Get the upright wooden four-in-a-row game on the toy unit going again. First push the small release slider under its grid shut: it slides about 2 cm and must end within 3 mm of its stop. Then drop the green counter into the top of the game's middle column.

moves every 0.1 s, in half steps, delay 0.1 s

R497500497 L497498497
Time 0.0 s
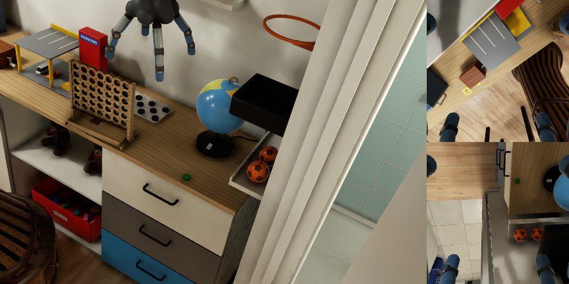C538 R481634521505599509596493527195t500390679i609500679m500609679r391500679e409572592 L370620695510599504591493460195t500610679i610500679m500390679r390500679e430588623

Ri503500499r497500499
Ri513500494r487500494
Ri523500489r477500489
Ri526500486r474500486
Ri523500486r477500486
Ri516500488r484500488
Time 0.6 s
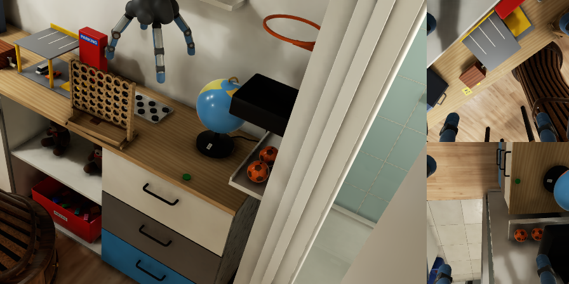C538 R481634521505599509596493527195t500390679i633500667m500609679r367500667e409572592 L370620695509599504591493460195t500610679i610500679m500390679r390500679e430588623

R499498497
hold
Rt500501500i502500498r498500498
R499500480496500499500t500506500m500494500
R499500455490498499500t500511500m500489500
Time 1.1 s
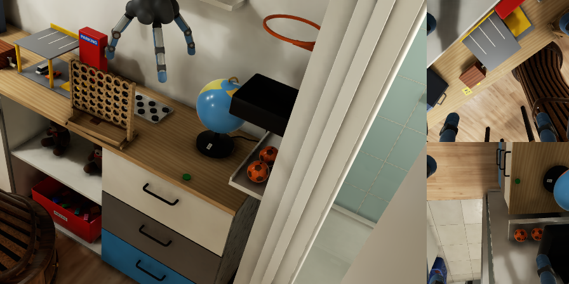C538 R481634520505599509596493527195t500391679i646500658m500609679r355500658e409572592 L370620695509599504591493460195t500610679i610500679m500390679r390500679e430588623

R502500430482498498500t500512500m500489500
R503502408474498495500t500509500m500489500 L499498496
R505502396468496495500t500506500m500489500
R507498392465498496500t500505500m500489500
R507494396465498498500t500505500m500489500
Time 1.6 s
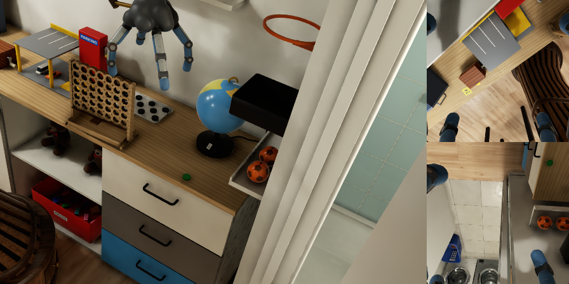C538 R483634497508599487595496531166t500406679i646500657m500592679r354500657e416579590 L371620695509599504591493460195t500610679i610500679m500390679r390500679e430588623

R510492402462498499500t500507500m500489500
R514490407460498498500t500507500m500489500
R518486415460498498500t500508500m500489500
R519482422460500498500t500508500m500489500
R522480427461500497500t500508500m500489500
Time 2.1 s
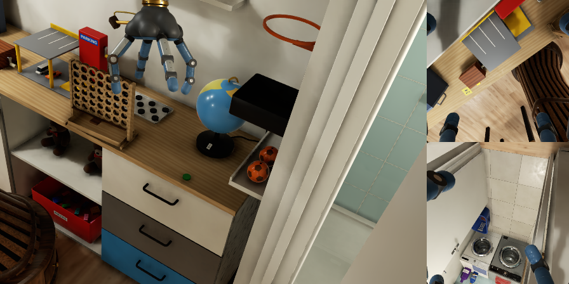C538 R487631470510588454594507532140t500416679i646500657m500576679r354500657e424594586 L371620695510599504591493460195t500610679i610500679m500390679r390500679e430588623

R525480435461498497500t500508500m500488500
R527480442461498497500t500508500m500488500
R528478451461498497500t500508500m500488500
R531478456461498497500t500509500m500487500
R533480461463498497500t500511500m500494500
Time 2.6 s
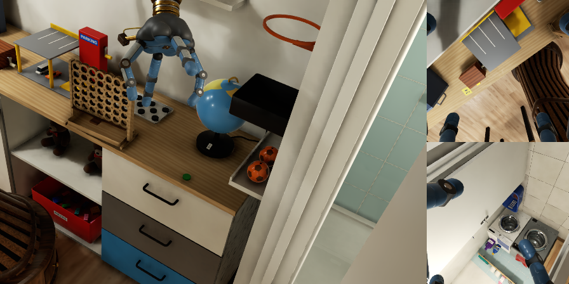C538 R496624453512565425594516529110t500429679i646500657m500559679r354500657e427614583 L371620695510599504591493460195t500610679i610500679m500390679r390500679e430588623

R535482468463496495500t500512500m500494500
R537484475462494495500t500512500m500496500
R536488481462492495500t500513500
R537490486464492494500t500504499i499500501m500492498r501500501
R538494490464492494500t500509497i494500505m500484495r506500505
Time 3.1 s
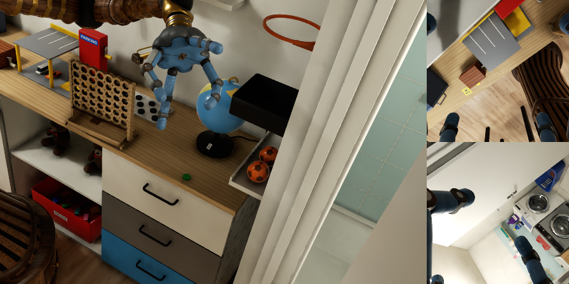C538 R507619446518535408594522527084t500447679i646500657m500550679r354500657e426636576 L371620695509599504591493460195t500610679i610500679m500390679r390500679e430588623

R536500496463490495500t500502499i501500500m500499499r500500501
R535506502463488495500i501500499m500505501r499500499
R536512506463486495500t500499502
R531518509465484496500t500500501
R528524512465484496500
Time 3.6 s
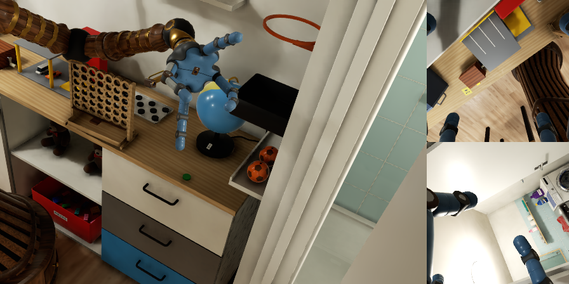C538 R518619446528501404592527528079t500450679i645500658m500549678r355500658e420662565 L371620695509599504591493460195t500610679i610500679m500390679r390500679e430588623

R524530515467484497500
R519536518468482499500
R512540521468480499500
R505546523468478501500
R498548523468478501500
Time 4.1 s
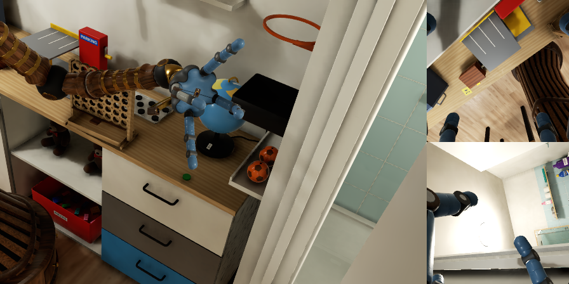C538 R524628453544472415587535534080t500450679i645500658m500549678r355500658e405687548 L371620695509599504591493460195t500610679i610500679m500390679r390500679e430588623

R491548524469478504500
R484548526471478504500
R478544531471478504500
R473542533470478506500
R469538538470478506500
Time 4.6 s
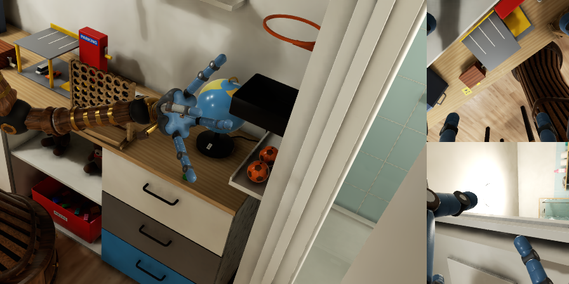C538 R522641461562452437578549539080t500450679i645500658m500549678r354500658e382706523 L371620694509599504591493460195t500610679i610500679m500390679r390500679e430588623

R466532543472478507500
R465526549471478509500
R465520556471478509500
R464520559471478509500
R464518566473476511500
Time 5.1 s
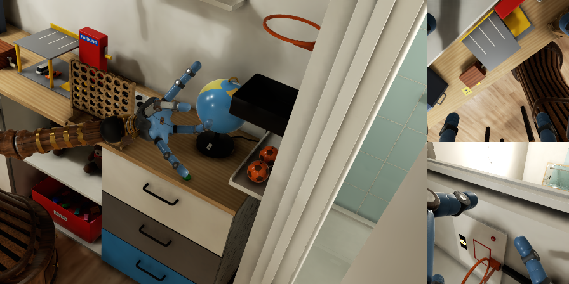C538 R513650476577445467564566539080t500450679i645500658m500549678r354500658e360712498 L371620694509599504591493460195t500610679i610500679m500390679r390500679e430588623

R465516568473476511500
R465516573473476511500
R466520577473476511500e460486433
R465522581474476512500e466484435
R464524583474476512500
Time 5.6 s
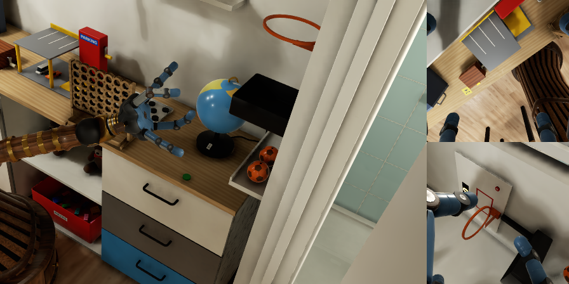C538 R505657497587451499547582532080t500450679i645500658m500549678r354500658e344710479 L371620694509599504591493460195t500610679i610500679m500390679r390500679e431588623

R462528582474476512500
R458532583476476513500
R455536584476476515500
R452538581476474515500
R446540579476474515500
